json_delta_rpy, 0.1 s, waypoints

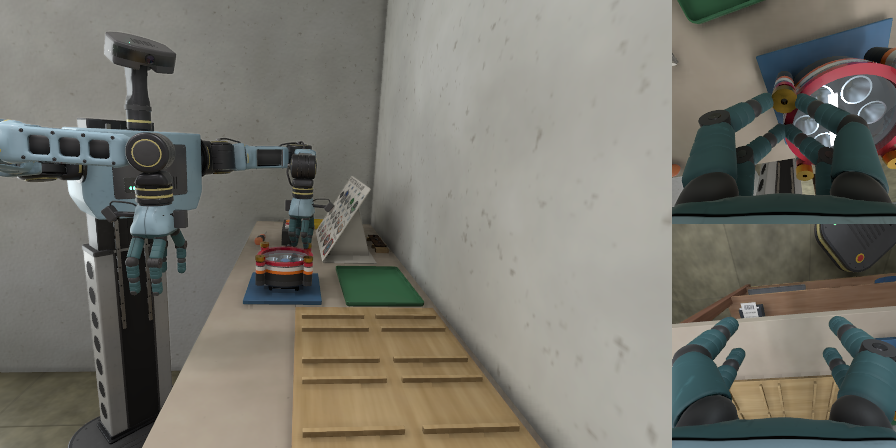R 501 -163 162, 2 0 -100, -66 75 -1, 87, tips 19 -52 131, 19 52 131, -19 52 131, -19 -52 131. L 404 291 121, 0 0 -100, 52 -86 -1, 17, tips 19 17 129, 19 -17 130, -19 -3 130, -19 6 130. Base. Camera 1146 -446 422, -62 75 -23, 76 65 5

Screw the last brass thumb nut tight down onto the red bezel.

{"right": {"position": {"x": -0.2, "y": -0.3, "z": -0.2}, "rotation": {"roll": -0.1, "pitch": 0.6, "yaw": -0.3}, "thumb": {"thumb_x": 0.0, "thumb_y": 0.0, "thumb_z": 0.3}, "index": {"index_x": 0.0, "index_y": 0.2, "index_z": 0.0}, "middle": {"middle_x": 0.0, "middle_y": 0.3, "middle_z": 0.0}, "ring": {"ring_x": 0.0, "ring_y": -0.1, "ring_z": 0.1}}, "left": {"position": {"x": -2.0, "y": 4.5, "z": 2.0}, "rotation": {"roll": 0.0, "pitch": -0.2, "yaw": -17.0}, "grip": 0.03, "thumb": {"thumb_x": 0.1, "thumb_y": -29.0, "thumb_z": -16.7}, "index": {"index_x": 1.0, "index_y": 43.9, "index_z": -34.0}, "middle": {"middle_x": 0.0, "middle_y": 40.6, "middle_z": -38.4}, "ring": {"ring_x": 0.0, "ring_y": -40.2, "ring_z": -36.5}}, "base": {"forward": 0.1, "left": 0.2, "turn_left": 0.0}}
